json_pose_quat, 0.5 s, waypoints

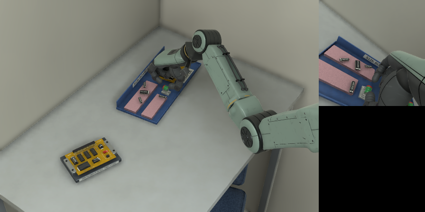R 736 -253 30, 2 0 -100, 100 7 2, 14, tips 23 33 129, 23 80 130, 8 52 90, -13 48 80. Base. Camera -57 782 1193, 45 -56 -69, -78 -63 1
{"arm": {"position": [0.736, -0.253, 0.030], "rotation": [0.007, 0.681, 0.732, 0.009], "gripper": 0.014, "thumb": [0.023, 0.033, 0.129], "index": [0.023, 0.080, 0.130], "middle": [0.008, 0.052, 0.090], "ring": [-0.013, 0.048, 0.080]}, "base": [0.000, 0.000, 0.000]}

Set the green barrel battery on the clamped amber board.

{"arm": {"position": [0.736, -0.252, 0.015], "rotation": [0.005, 0.686, 0.727, 0.006], "middle": [0.007, 0.052, 0.089]}}
